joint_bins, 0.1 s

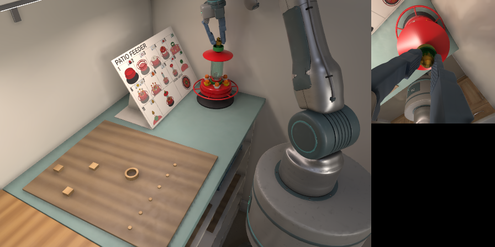R joints 37 28 78 -10 79 -161, 469 -376 274, -17 -8 -98, -79 -59 18, 22. Torso joints 180. Base. Camera 64 645 694, 39 -69 -61, -88 -48 -1

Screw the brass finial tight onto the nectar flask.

129 131 123 132 135 165 40 128 128 128 128
